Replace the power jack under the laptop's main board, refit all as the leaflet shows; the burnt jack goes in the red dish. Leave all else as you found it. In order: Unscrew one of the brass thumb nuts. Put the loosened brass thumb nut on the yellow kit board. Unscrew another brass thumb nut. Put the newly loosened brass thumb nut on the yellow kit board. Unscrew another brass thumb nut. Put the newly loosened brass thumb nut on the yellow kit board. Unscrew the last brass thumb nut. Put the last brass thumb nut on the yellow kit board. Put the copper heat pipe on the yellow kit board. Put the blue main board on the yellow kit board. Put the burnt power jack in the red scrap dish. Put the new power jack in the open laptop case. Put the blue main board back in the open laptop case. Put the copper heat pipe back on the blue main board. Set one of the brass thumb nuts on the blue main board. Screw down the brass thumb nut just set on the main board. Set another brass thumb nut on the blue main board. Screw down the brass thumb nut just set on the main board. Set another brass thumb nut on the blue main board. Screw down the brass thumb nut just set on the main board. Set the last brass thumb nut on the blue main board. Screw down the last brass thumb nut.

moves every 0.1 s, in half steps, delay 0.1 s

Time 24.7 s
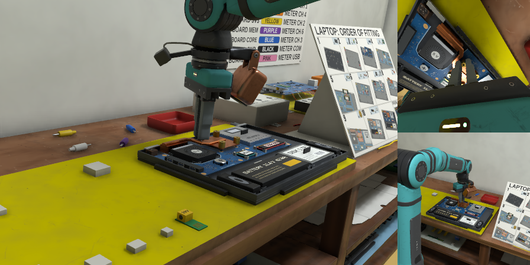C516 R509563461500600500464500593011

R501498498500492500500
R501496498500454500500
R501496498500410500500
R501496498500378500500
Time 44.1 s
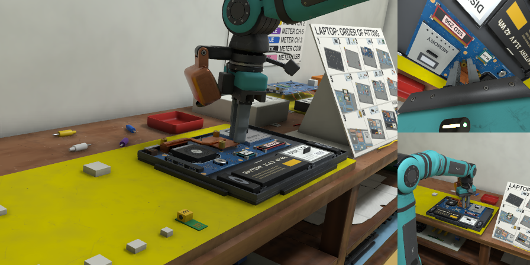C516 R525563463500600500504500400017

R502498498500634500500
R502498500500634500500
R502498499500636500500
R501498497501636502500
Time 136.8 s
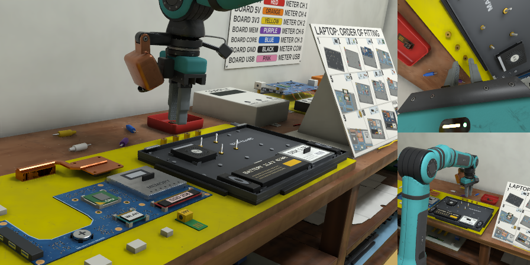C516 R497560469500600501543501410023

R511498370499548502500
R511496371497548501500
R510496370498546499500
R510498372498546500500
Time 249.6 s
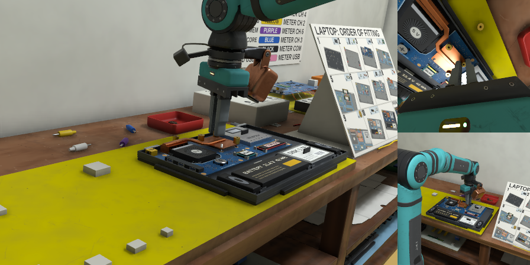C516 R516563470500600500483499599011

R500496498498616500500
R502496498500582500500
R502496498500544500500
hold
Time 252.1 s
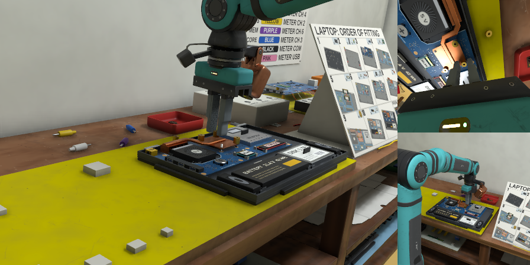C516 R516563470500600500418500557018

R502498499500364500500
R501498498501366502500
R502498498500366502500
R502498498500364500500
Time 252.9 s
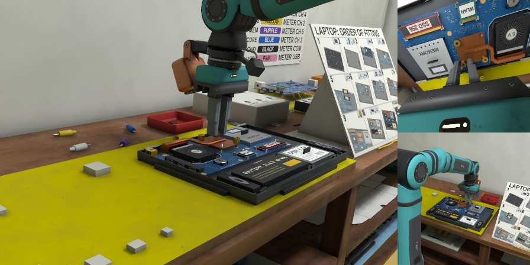C516 R516563470500600500452500412018

R502498499500364500500
R502498498500366500500
R500498498500366500500
R500498498500364500500
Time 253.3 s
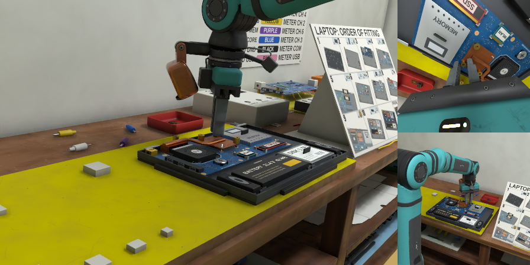C516 R516563470500600500532500405018

R500498500500364500500
R501498498500364500500
R502498499500366500500
R502498499500364500500
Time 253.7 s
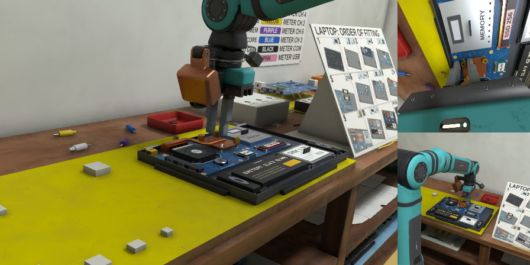C516 R516563470500600500596500470018

R502496499500368500500
R502496498500376500500
R500498498500398500500
R501498498500438500500
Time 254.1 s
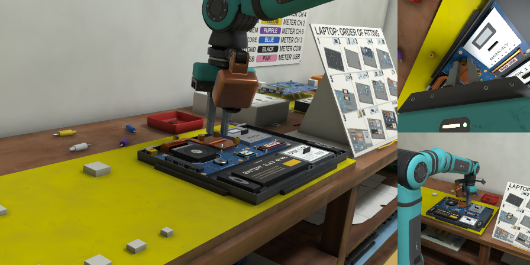C516 R516563470499600500593501538018

hold
R501498498501494498500
R501498498503500499482
hold
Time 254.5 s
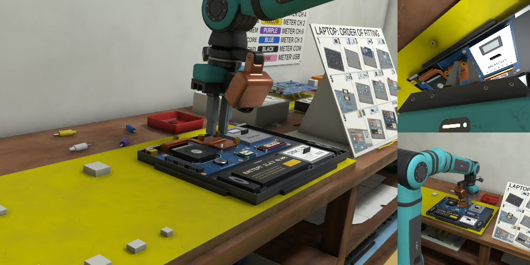C516 R516563470500600500584500555017

hold
hold
R501496498500514500500
R501496498500548500500
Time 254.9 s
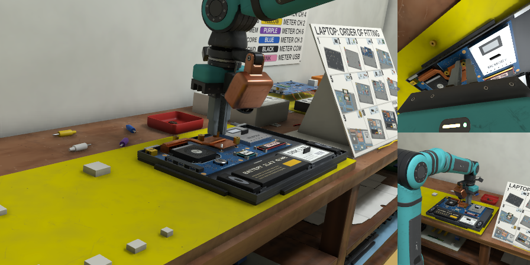C516 R516563470500600501585500553011

R501496498499586502500
R501496498499614502500
R501496498499628502500
R502496498500634500500
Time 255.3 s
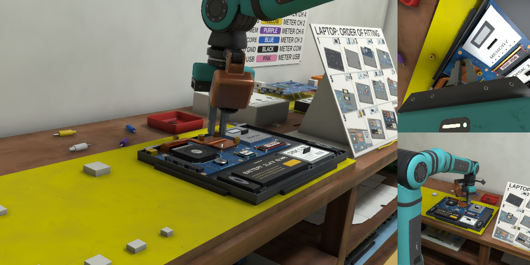C516 R516563470500600500600500495011

R502496498500624500500
R501496498500594500500
R502496499498566501500
R502496499498550501500
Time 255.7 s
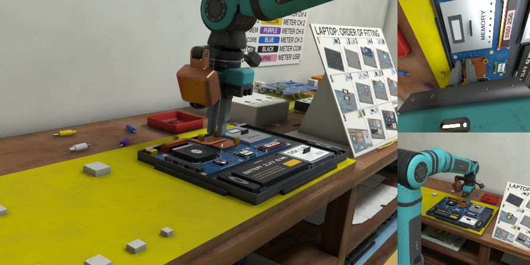C516 R516563470500600500577500437011

R503496497500546500500
R503496497500544500500
R503496497500552500500
R502496497500580500500
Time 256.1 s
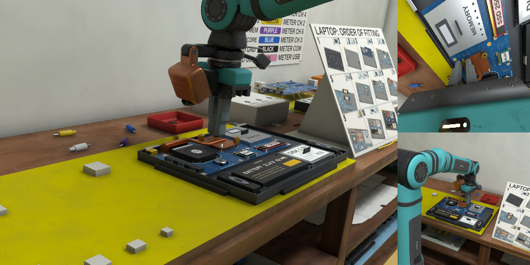C516 R516563470500600500556500417011

R504496498500610500500
R504496497500628500500
R503496497500624500500
R502496496500598500500
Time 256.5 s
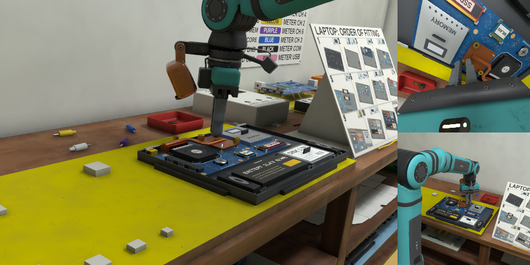C516 R516563470499600500488500401011

R504496498500570500500
R503496497500552500500
R503496497499546498500
R503496496499544498500
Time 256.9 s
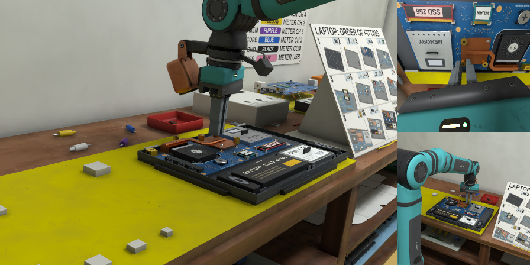C516 R516563470499600500448500414011

R503496496499550498500
R502496496500578500500
R502496496500600500500
R501498499500486500500
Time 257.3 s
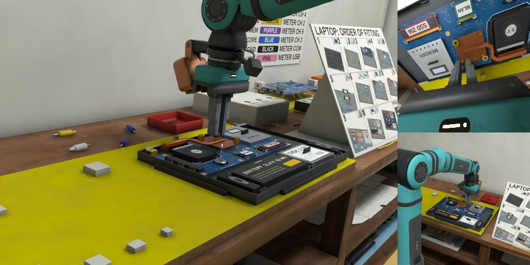C516 R516563470499600501415500447011

hold
hold
hold
hold
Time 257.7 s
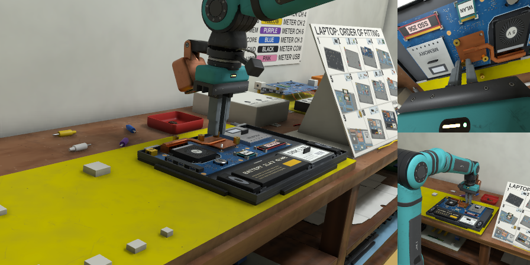C516 R516563470500600500435500424011

R500498497500534500500
R500498497500570500500
R501498499500598500500
R501498498500606500500
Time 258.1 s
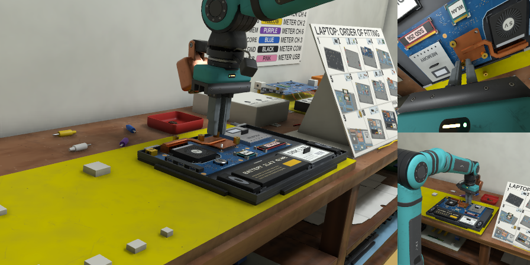C516 R516563470500600500414500449011

R501498498499606502500
R501498498499598502500
R500498498500568500500
hold
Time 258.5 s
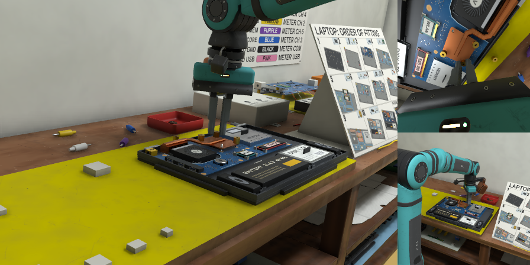C516 R516563470499600500400499506011

R500498498500510500500
R500498498500502500510
R500498498500500502508
hold
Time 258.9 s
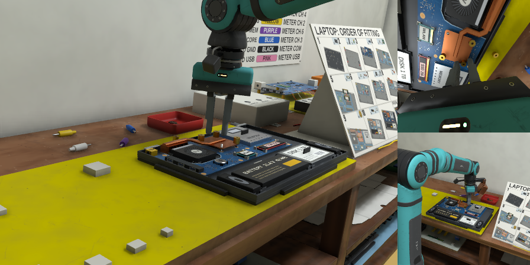C516 R516563470500600500401500510018

hold
hold
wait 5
R502488498500486500500
R500480500500468498500
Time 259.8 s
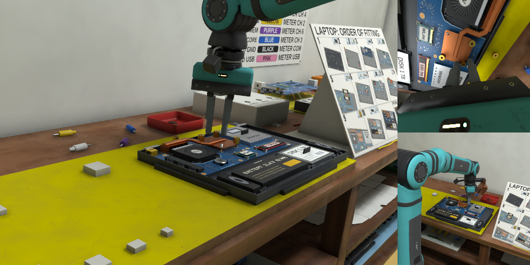C516 R516563470499600500400499510018

R488478501500446498500
R474484503500430500500
R451492507500420500500
R435496511500416500500
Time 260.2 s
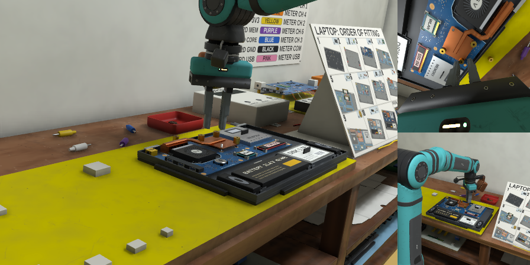C516 R513560471500600500403500476018

R423502511500416500500
R424508511500418500500
R442514508500432500500
R464520506500448500500
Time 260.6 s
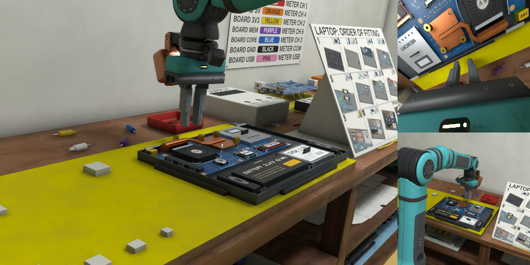C516 R500561473500600500427500432018

R484516501499470501500
hold
hold
hold
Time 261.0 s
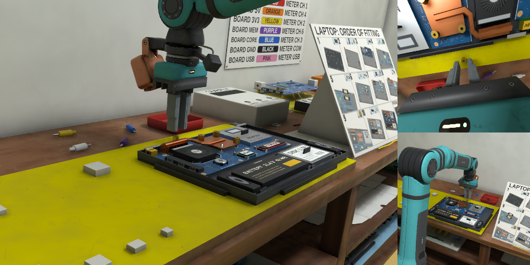C516 R497564474500600499441500419018

R502506499
R500516500
R500522500
R502520499
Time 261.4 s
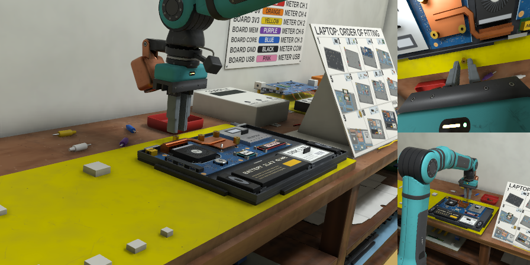C516 R497566474500600499441500420018

R500516497
R502510496
hold
R502500499
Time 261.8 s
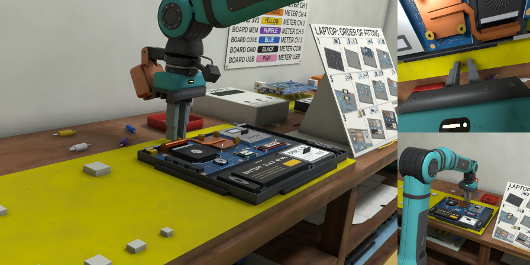C516 R497569474500600499441500420018

hold
R500498500502498499481
hold
hold
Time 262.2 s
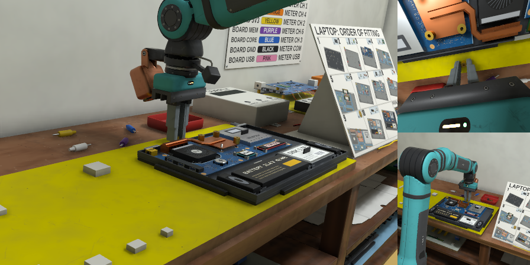C516 R496569474501600500441500419011

hold
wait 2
R502486499500462503500
R503478498498422501500
R503470498500388500500
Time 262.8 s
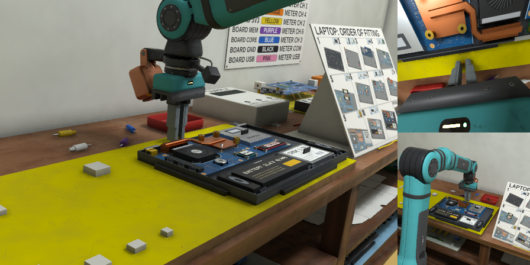C516 R497567474500600500458500409010

R506468493500376500500
R513466484500370500500
R527462475500366500500
R540468461500366500500
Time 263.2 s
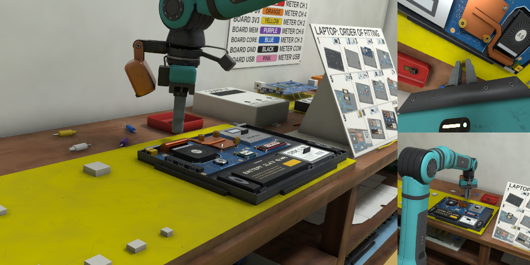C516 R498563472500600500525500403010

R553476449498366499500
R561488441498366499500
R564494440499364499500
R560496442500364500500
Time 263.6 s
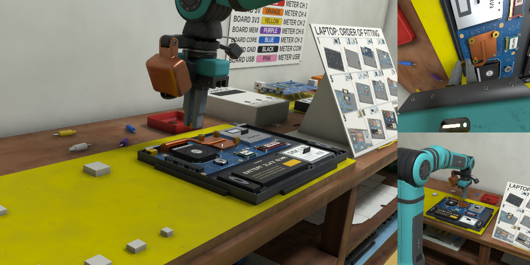C516 R507559464500600500588500453010

R554498448500364500500
R543500458500370500500
R533504467498378498500
R522504479499404498500
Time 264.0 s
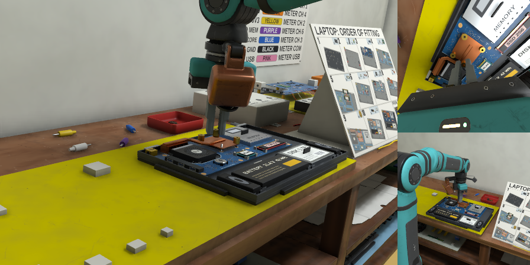C516 R517559454500600500591500541010

R512502488498444499500
R505500496500478500500
hold
hold
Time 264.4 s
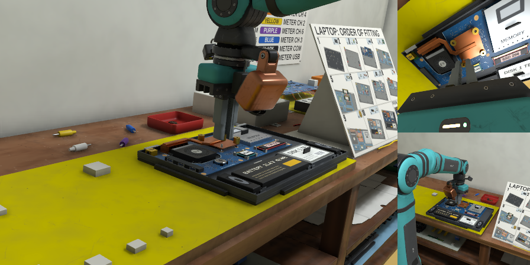C516 R518560453500600500578500562010

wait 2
R500500500
R500504500
R501506498
R501508498
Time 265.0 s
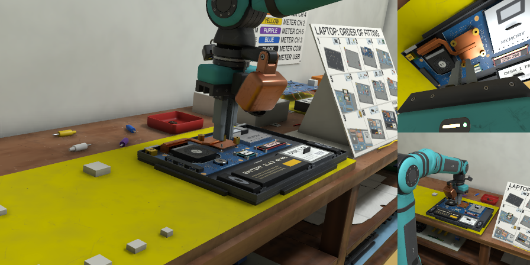C516 R518561453500600500578500562010

R501508498
R501508498
R501508498500506500500
R501504498500538500500
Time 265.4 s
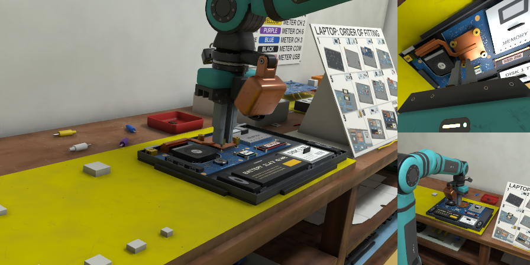C516 R518563453500600500579500562010

R501502498502574501500
R501500498502608501500
R501500498500624500500
R501500498500632500500
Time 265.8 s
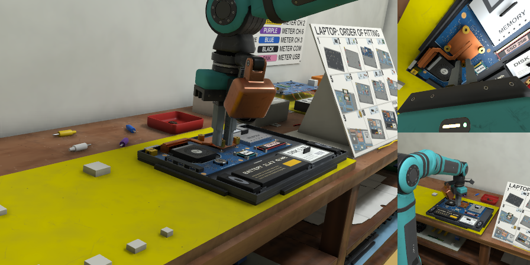C516 R518563453500600500598500520010

R500500498500634500500
R502498498500636502500
R502498499501636502500
R502498499501636502500
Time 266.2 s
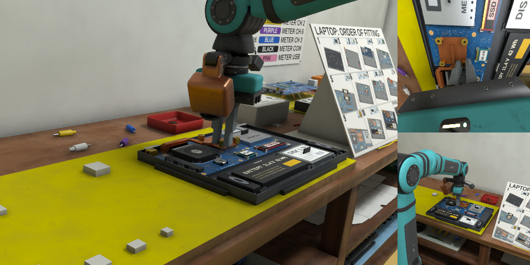C516 R518563453500600500581500441010

R501498499500636500500
R501498498500636500500
R501498498500636500500
R500498498500636500500
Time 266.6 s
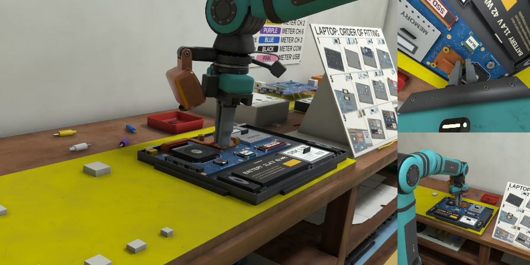C516 R518563453500600500510500401010

R502498498500636500500
R502498498500636500500
R501498497500634500500
R502498499500634500500
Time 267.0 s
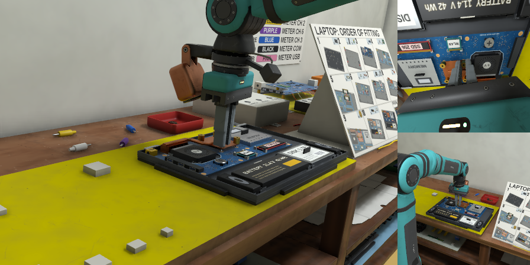C516 R518563453500600500426500433010

R501498499500636500500
R501498498500636500500
R501498498500636500500
R500498498500636500500
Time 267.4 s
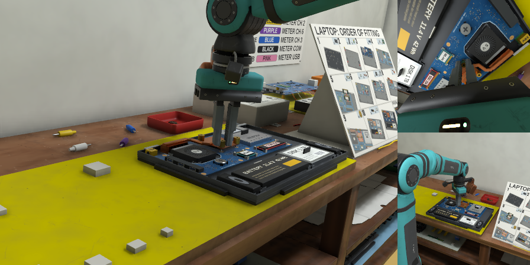C516 R518563453500600500401500510010

R502498498500636500500
R501498497500636500500
R501498497500634500500
R500498497500634500500
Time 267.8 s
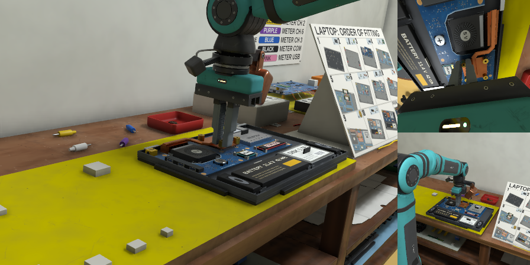C516 R518563453500600500433500574010

R501498498500634500500
R501498498498628499500
R500498498498612500500
R500498498500574500500
